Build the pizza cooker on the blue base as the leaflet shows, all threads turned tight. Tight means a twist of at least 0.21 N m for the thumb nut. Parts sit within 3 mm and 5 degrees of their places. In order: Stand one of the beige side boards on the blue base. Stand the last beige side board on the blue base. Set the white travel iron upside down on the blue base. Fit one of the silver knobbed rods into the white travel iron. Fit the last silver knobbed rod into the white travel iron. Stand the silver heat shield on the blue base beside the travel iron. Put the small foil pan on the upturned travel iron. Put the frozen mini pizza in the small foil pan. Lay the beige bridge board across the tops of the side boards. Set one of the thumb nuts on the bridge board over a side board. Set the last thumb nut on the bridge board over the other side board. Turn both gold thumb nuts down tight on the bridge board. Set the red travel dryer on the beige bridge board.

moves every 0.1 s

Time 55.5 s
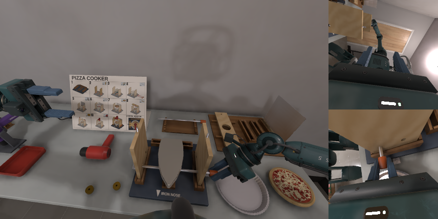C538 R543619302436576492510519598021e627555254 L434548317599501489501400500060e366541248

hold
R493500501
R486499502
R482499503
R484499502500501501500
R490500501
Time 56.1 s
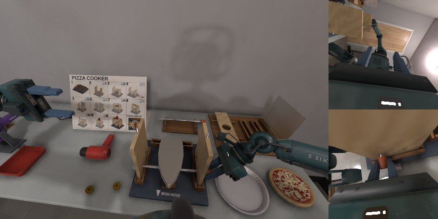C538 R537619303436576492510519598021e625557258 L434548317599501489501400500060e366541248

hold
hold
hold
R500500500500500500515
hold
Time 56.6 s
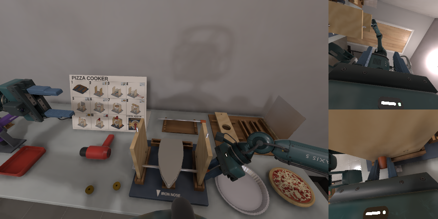C538 R536619303436576492511519598025e624557258 L434548317599501489501400500060e366541248

hold
hold
hold
hold
R504495500
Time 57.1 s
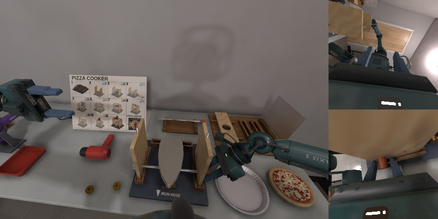C538 R536619303435576492511519598036e624557258 L434548317599501489501400500060e366541248

R511487500
R518476504501500500500
R521464510504500499500
R523465521508500499500
R524479535512500499500
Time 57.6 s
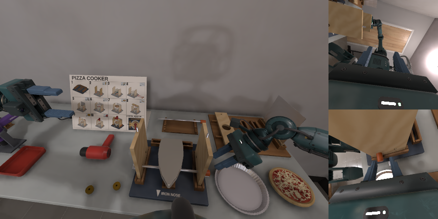C538 R546605309436577499511511599036e628551253 L434548317599501489501400500060e366541248

R526498545513500499500
R527511549513500499500e495502511
R527518549513500498500e493505514
R526519550513500498500
R523519550513500499500
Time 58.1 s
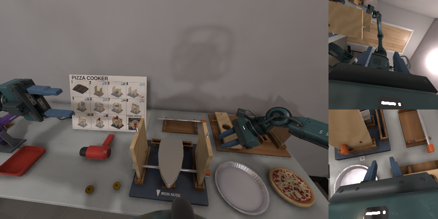C538 R559611334438577516510488599036e625553258 L434548317599501489501400500060e366541248

R519518553513500499500
R513517555514500498500
R507515557514500498500
R501513558514500498500
R495511557513500499500
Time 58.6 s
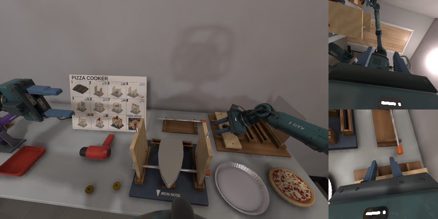C538 R564619363439572533509464593036e614562272 L434548317599501489501400500060e366541248

R492508551511501499500
R493506539509501499500
R495504525506501499500
R497502511
hold
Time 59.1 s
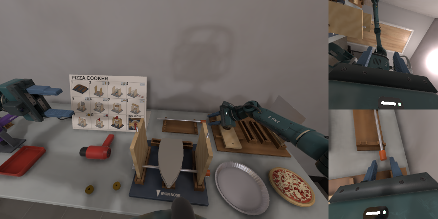C538 R562621378440569542509454588036e601566282 L434548317599501489501400500060e366541248

hold
hold
hold
R496505503
R491511506
R487515508500499500500
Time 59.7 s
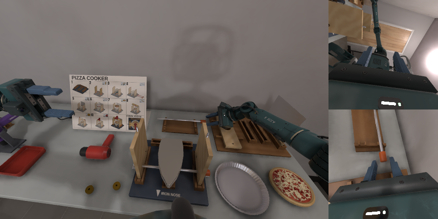C538 R559624379440569541509454589036e599567283 L434548317599501489501400500060e366541248

R487515509
R488513508
R490510507
R495506504
hold
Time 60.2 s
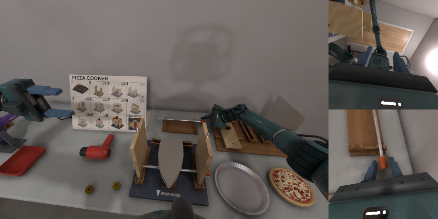C538 R555629382440569541508454588036e590570288 L434548317599501489501400500060e366541248

hold
R500500500500500500464
hold
hold
hold
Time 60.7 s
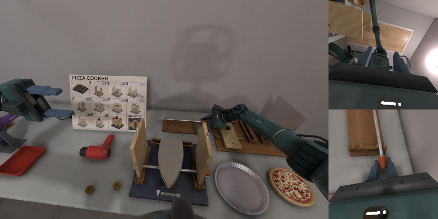C538 R554629382440569541508454588021e590570288 L434548317599501489501400500060e366541248

hold
hold
R501488500
R503477499
R517468492497500500500
R532468484494500501500
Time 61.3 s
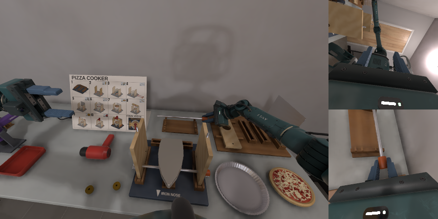C538 R557622381440570540508455589021e595566286 L434548317599501489501400500060e366541248

R544469480492500502500
R546472478491500502500
R548472478491500501500
R547473477490500501500
R548473477490500502500
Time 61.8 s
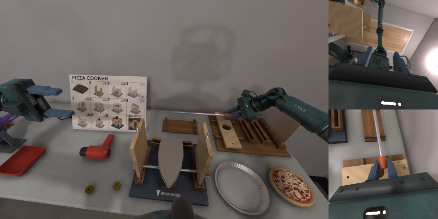C538 R581607370439574529509470595021e608557280 L434548317599501489501400500060e366541248

R547473476490500502500
R544473473491500501500
R541474468490500501500
R535484460489500501500e519487481
R528497454489500501500e524492473
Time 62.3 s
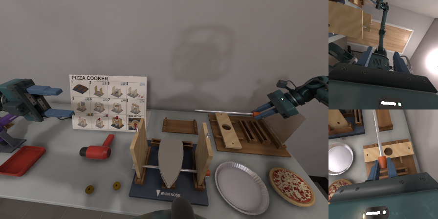C538 R603594354438576516510488599021e616549274 L434548317599501489501400500060e366541248

R516514450489500501500
R506526449489500502500
R500533450490500502500
R499534450491500501500
R499534450491500501500
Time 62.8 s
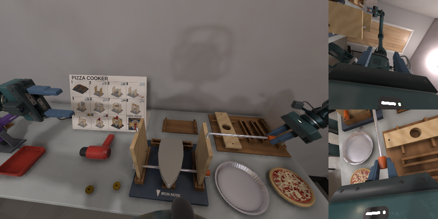C538 R607607328436577502510506599021e627552254 L434548317599501489501400500060e366541248

R499532453491499502500
R499526462492500502500
R499519472494500501500
R500510484
hold
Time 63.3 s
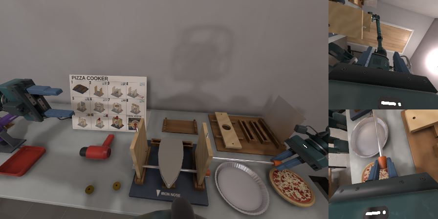C538 R607619310435576493510518598021e631553244 L434548317599501489501400500060e366541248

hold
hold
hold
R494500501
R488500502
R486500502
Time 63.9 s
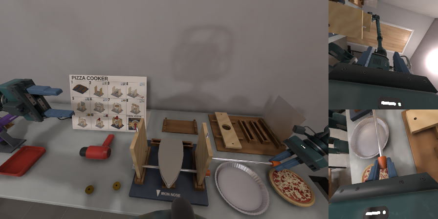C538 R604619311435576493510518598021e631553244 L434548317599501489501400500060e366541248

R487500502
R489500502
R490499501
R494499500
hold
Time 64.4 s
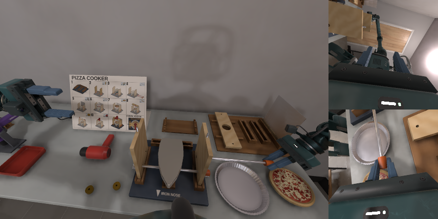C538 R599619311435576493510518598021e631553244 L434548317599501489501400500060e366541248

R500500500
hold
R498500500
R489500501
R477500503
R465500504
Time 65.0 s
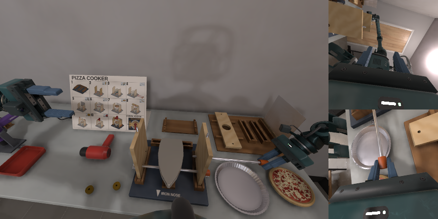C538 R593619312435576493510518598021e631554244 L434548317599501489501400500060e366541248

R457500505500499501500e497501510
R454500505e496501513
R453499505
R453500504
R453500505
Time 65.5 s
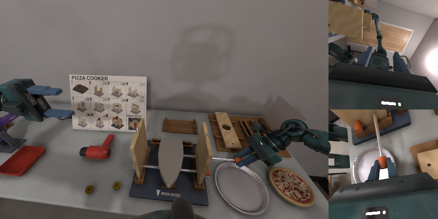C538 R569619315435576492509518598021e628555250 L434548317599501489501400500060e366541248

R454500505
R457500504
R465500503
R474500503
R486500502499500501500
